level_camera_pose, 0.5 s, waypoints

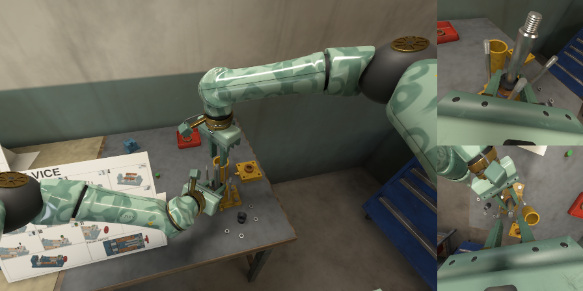R -1 390 363, 0 100 -1, -68 0 74, 32. L -4 527 362, 48 46 75, 84 0 -54, 36. Base. Head -13 44. Camera 621, 0 69 72, 100 0 0
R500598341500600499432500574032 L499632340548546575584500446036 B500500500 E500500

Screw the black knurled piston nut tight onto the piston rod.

R499610340500600500448500585032 L499632340548546575584500446000
